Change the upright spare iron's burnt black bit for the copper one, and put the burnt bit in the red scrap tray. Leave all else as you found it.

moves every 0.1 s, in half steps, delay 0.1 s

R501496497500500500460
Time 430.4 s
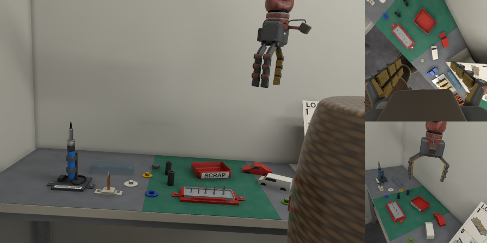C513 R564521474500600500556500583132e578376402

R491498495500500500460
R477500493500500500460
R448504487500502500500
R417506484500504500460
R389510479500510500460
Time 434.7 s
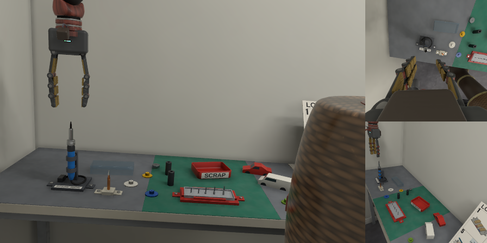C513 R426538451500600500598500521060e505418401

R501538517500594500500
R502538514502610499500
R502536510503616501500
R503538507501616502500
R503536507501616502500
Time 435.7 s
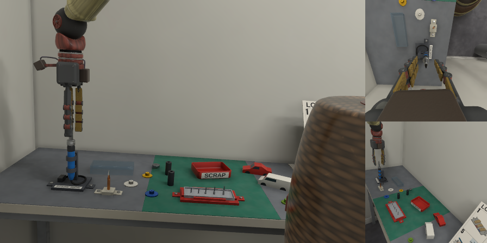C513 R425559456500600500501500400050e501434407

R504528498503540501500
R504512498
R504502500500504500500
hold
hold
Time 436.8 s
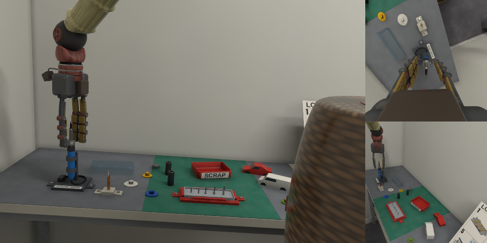C513 R425565456500600500467500406050e500438407

hold
hold
hold
hold
hold
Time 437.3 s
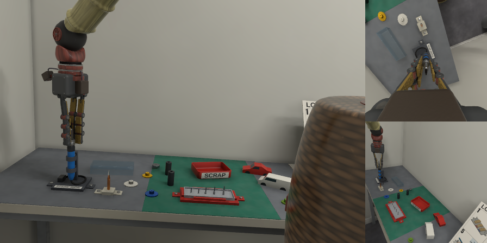C513 R425565456500600500467500406021e500438407

hold
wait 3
R501496497
hold
hold
R503496496501474502500
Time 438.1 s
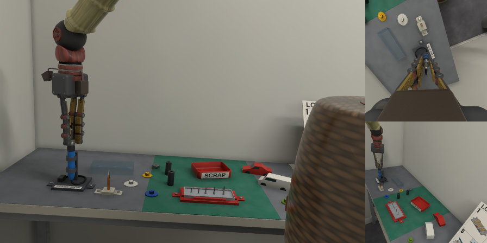C513 R425565456500600500467500406020e500438407

R503496496501444502500
R504496498501408502500
R504496498500384500500
R504496498500372500500
R504496498500370500500
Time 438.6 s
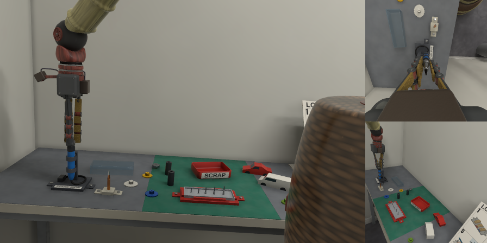C513 R425565456500600500521500402020e500438407

R504496498498372501500
R504496498498372501500
R504496500498370501500
R504496500500370500500
R504496500500372500500
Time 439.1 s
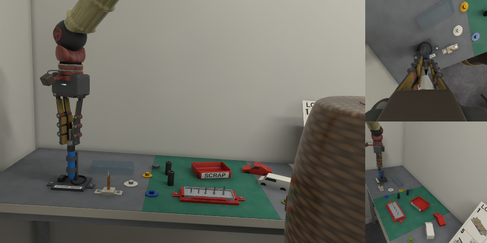C513 R425565456500600500597500476020e500438407

R504496500500372500500
R504496500498372501500
R503496501498372501500
R503496501498372501500
R503496501501370502500
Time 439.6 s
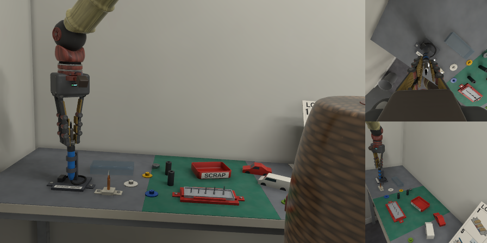C513 R425565456500600500565500576020e500439407

R503496501501372502500
R503496501500372500500
R502496499500372500500
R502496499500372500500
R502496499500372500500
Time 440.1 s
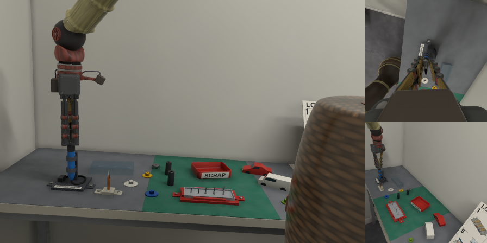C513 R424565456500600500460500592020e500439407

R502496499499372503500
R502496499499370503500
R502496499501370502500
R502496499501372502500
R502496499501376502510
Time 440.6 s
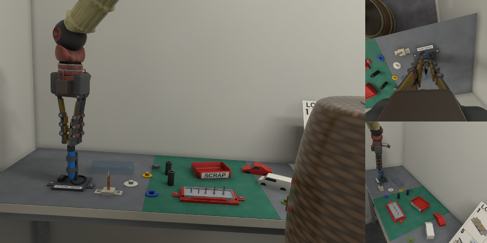C513 R425565456500600500400500504020e500439407

R502496499501394502509
R501496497501420502500
R501496497501454502500
hold
hold
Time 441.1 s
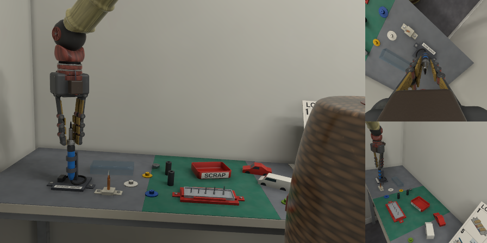C513 R424565455500600500427500431029e500438407

R504496500500506500500
R504496500500528500500
R504496500500558500500
R504496500500592500500
R504496500500614500500
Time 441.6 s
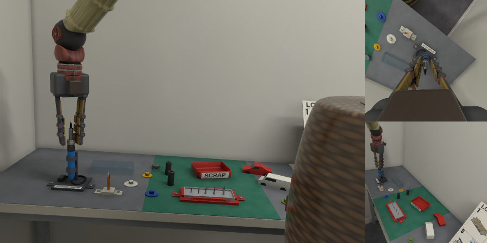C513 R424565455500600500417500445029e500438407

R503496501500626500500
R502496499500628500500
R502498499500628500500
R504498498500628500500
R504496500500628500500
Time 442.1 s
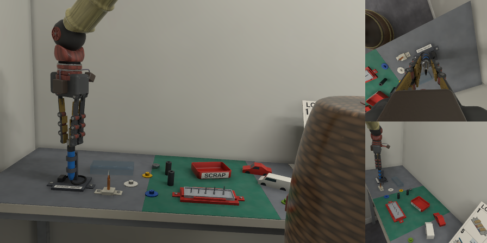C513 R424565455500600500411500545029e500438407

R504494500500628500500
R504496500500628500500
R504496500500628500500
R504498500500628500500
R503496501500628500500
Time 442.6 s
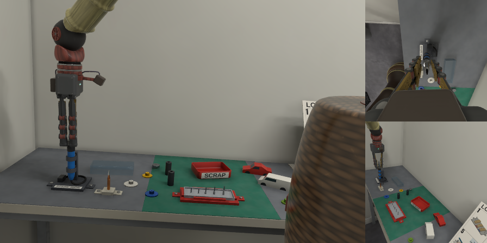C513 R425565455500600500501500600029e500438407

R504496500498628501500
R504496500498628501500
R504496500500628500500
R502496499500628500500
R502496499500628500500
